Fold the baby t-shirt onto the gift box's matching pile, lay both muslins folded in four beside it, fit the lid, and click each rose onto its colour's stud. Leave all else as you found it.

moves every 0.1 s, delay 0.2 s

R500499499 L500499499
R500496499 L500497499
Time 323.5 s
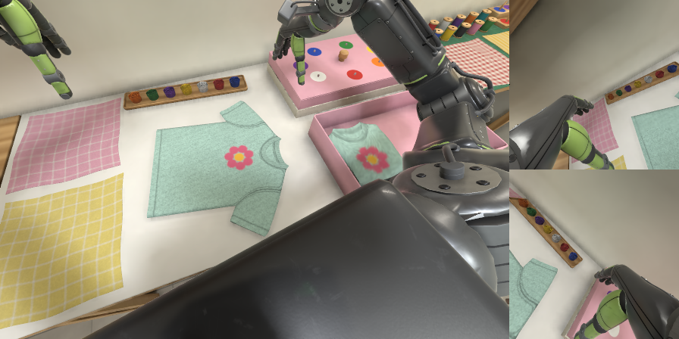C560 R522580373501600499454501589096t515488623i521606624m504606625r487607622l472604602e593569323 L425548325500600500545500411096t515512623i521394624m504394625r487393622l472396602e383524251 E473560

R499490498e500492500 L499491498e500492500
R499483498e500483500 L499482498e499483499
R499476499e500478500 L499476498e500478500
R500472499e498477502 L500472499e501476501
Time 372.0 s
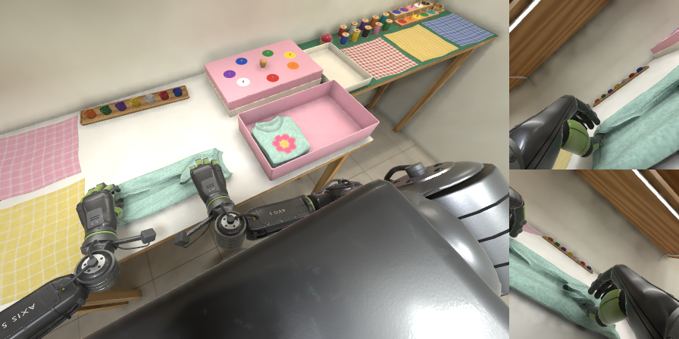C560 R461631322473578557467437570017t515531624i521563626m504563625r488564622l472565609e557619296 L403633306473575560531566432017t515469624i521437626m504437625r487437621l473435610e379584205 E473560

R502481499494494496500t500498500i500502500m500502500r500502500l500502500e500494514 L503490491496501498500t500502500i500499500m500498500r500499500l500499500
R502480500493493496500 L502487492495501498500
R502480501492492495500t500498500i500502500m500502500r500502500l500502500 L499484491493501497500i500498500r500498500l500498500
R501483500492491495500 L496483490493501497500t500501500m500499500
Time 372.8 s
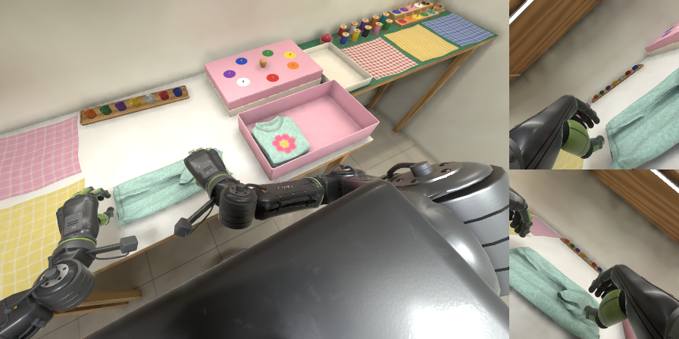C560 R462619318474589536447455572024t515527624i522567626m504567625r488567622l472569609e557614305 L403624297479584550533554423022t515472624i521435626m504435625r487434622l473432610e375573197 E473560

R492493500497489496500t500498500i500502500m500501500r500502500l500502500 L491487495495502498500t500501500i500499500m500499500r500499500l500499500
R489493500497489496500 L489488496495502498500
R487494499497488495500t501498500i500502500m500502500r500502500 L488488496495502498500i500499500m500499500l500499500
R486494499497488495500 L487488495496502498500
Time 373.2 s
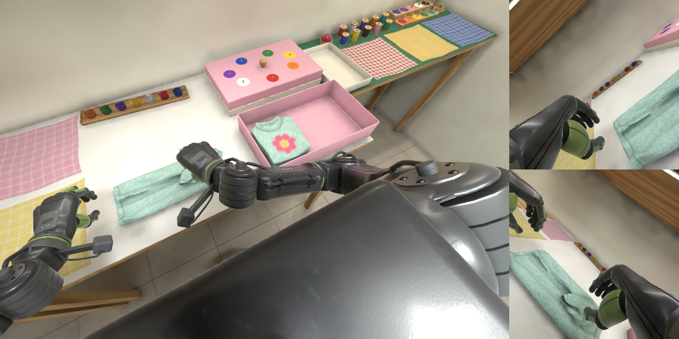C560 R459615318474593528433462564028t514525624i521568626m504568625r488569622l472571609e556610311 L400618294483589543533546417024t515473624i521434626m504434625r487433622l473431610e374564192 E473560

R486494498497489496500i500501500m500502500r500502500l501502500 L487489495496502499500t500501500m500499500r500499500l500499500
R485495498496489496500t500499500e487487514 L486489496495502499500
R484496498496489496500t500498500i500501500m500501500l500502500e487487514 L485489496495502499500t500501500i500499500m500499500l500499500
R484496498497488496500 L485489496496501499500
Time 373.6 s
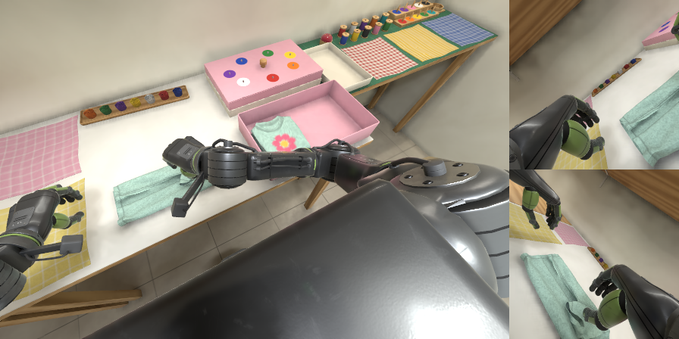C560 R453613317477595519420470553031t515524624i521570626m504570625r488571622l472572609e551606317 L394614292487592537531539413026t515474624i521433626m504433625r487432622l473430610e374556187 E473560

R484497498497488496500i500502500m500501500r500501500l500501500 L485490496496501498500t500501500m500499500r500499500l500499500
R484497498497489496500t500499500 L484490496496502498500
R484498497497489496500m500501500l500501500 L483490496495502499500t500501500i500499500m500499500l500499500
R484498496498488497500 L484490496495502499500
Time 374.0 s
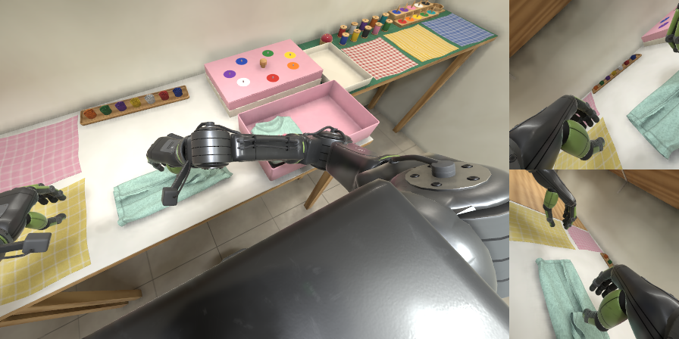C560 R446612316481598510410479539034t515522624i521571626m504571625r488572622l472574609e545601322 L387610290490595531530532410028t515475624i521432626m504432625r487431622l473429610e375551183 E473560

R485499496500488497500t500499500m500501500r500501500 L484491496496502498500t500501500m500499500r500499500l500499500
R484500495500488497500 L484491497496502498500
R483500495500488497500i500501500 L484492497496501499500t500501500i499499500l500499500
R483501495500488497500 L484492496496501499500
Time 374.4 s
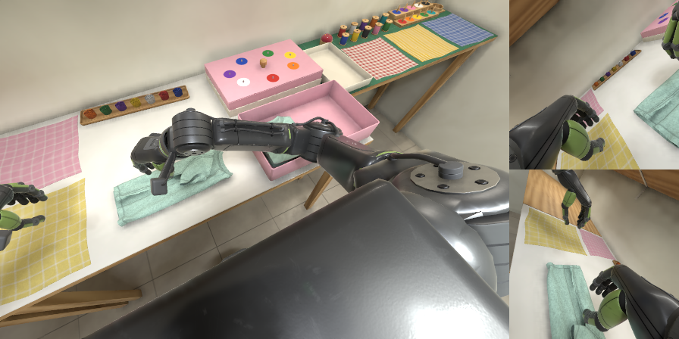C560 R439612314486599504404485523036t515521624i521572626m504572625r488573622l472575609e538596325 L380607289493597524528525407030t515475624i522431626m504431626r487430622l473428610e377548181 E473560

R482501495501488498500t500499500m500501500l500501500 L485493496496502499500t501501500i500499500m500499500r500499500l500499500
R481501495501488498500 L485493496496502499500
R481502494500488497500r500501500 L485493496497501499500t500501500i500499500
R481502494500488497500 L484493497498501499500t500501500
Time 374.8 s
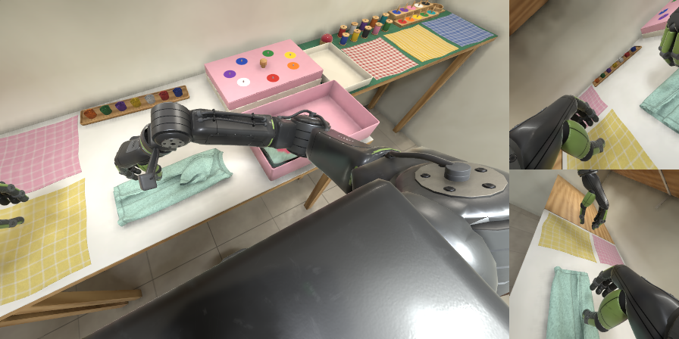C560 R431613312490599502401489505037t515521624i521573626m504573625r488573622l472575609e530593327 L372604287495598519526519405031t515476624i521430626m504430626r487429622l473427610e377547180 E473560

R481503494500488497500i500501500l500501500 L484494497498501500500l500499500
R482503493500488497500 L485494497498501500500
R482503493501488497500t500499500 L485494497499501500500t500501500m500499500r500499500
R483504493501488497500 L484495497499501500500
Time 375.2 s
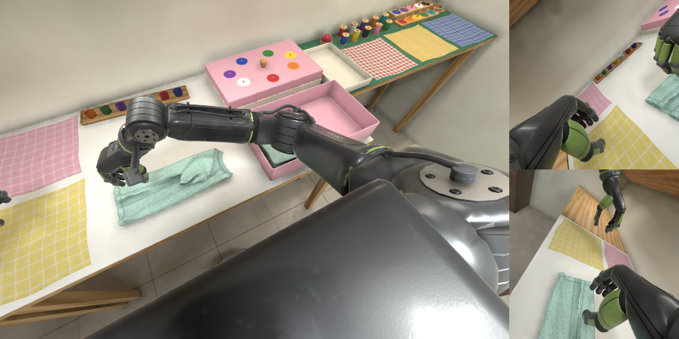C560 R422614309494600500401494486038t515520624i521573626m504574625r487574622l472576609e520588326 L365602286497599515524515404033t515477624i521429626m504429626r487429622l473427610e377547180 E473560

R484504493500488498500 L484495497498501500500i500499500l500499500
R485505492500489498500e479488495 L485495498498501499500
R487506493501491499500e482486497 L485496498498501500500
R490509494500494499500e486487498 L487496498499501500500
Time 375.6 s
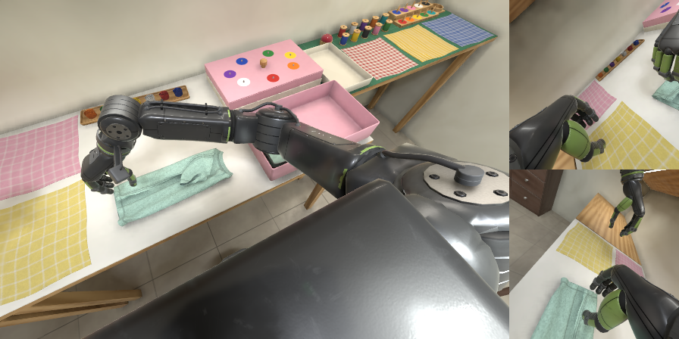C560 R414616306499600500405499468039t515520624i521574626m504574625r487574622l472577609e510585323 L358600285497599512523513403034t515478624i521429626m504428626r487428622l472426610e377547180 E473560

R492511495500495500500e489489498 L489496498499501500500t500501500
R493511496500496501500e491493497 L491497498
R494509496500497501500e492496496 L493497499499500500500
R496507497500498500500e493497496 L495498499
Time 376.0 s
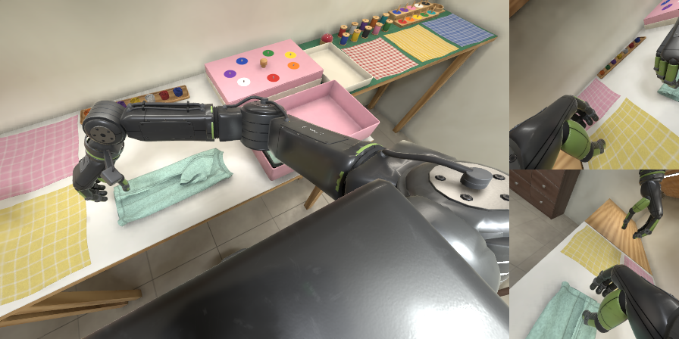C560 R409620304501600500409501458039t515519624i521574626m504574625r487574622l472577609e504579323 L352599284498599510521510403035t515478624i521428626m504428626r487428622l472426610e376548182 E473560

R498505498e494497497 L496498499
R500503499500499500500
hold
hold
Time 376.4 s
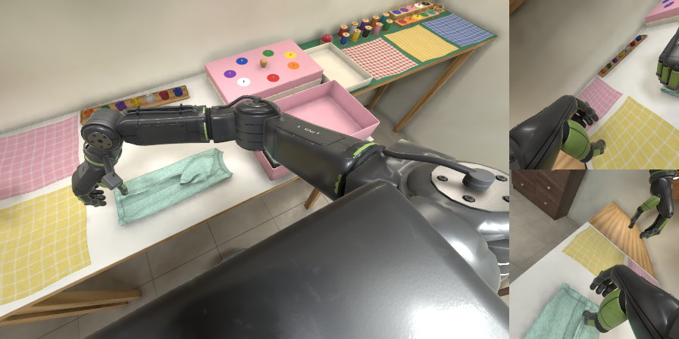C560 R406624302501600500411500455039t515519624i521574626m504574625r487574622l472577609e502577322 L349599283499600509521509403035t515479624i521428626m504428626r487428622l472426610e376549183 E473560

hold
R502503501
R502508502e500499500
R503511502e500498501
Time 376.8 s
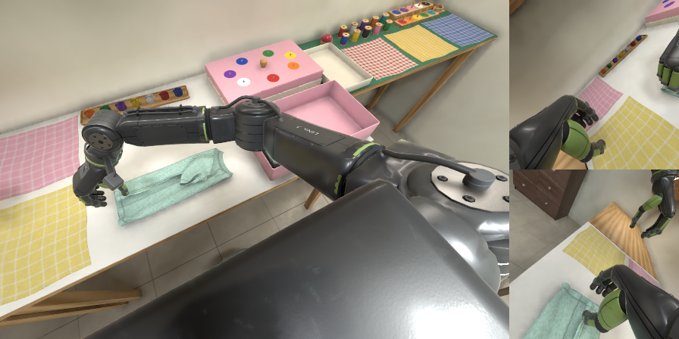C560 R406625302500600500411500454039t515519624i521574626m504574625r487574622l472577609e502578321 L348599283499600509521509403035t515479624i521428626m504428626r487428622l472426610e376549183 E473560

R503511503e501498501
R503512502
R502511502501500501500e499501499
R503511502e499499500
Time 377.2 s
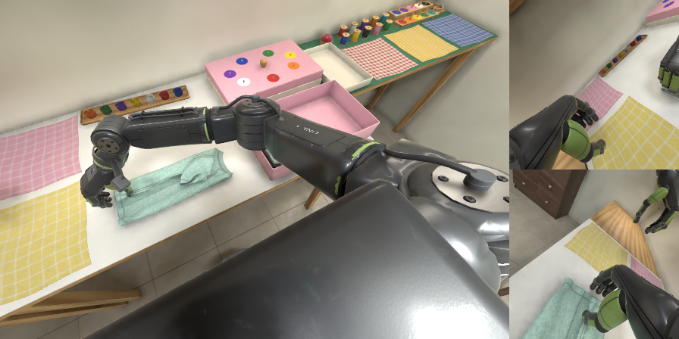C560 R407630304500600500411500454039t515519624i521574626m504574625r487574622l472577609e502577322 L348599283499600509521509403035t515479624i521428626m504428626r487428622l472426610e376549183 E473560

R502509503e499500499
R502505501e498500499
hold
hold
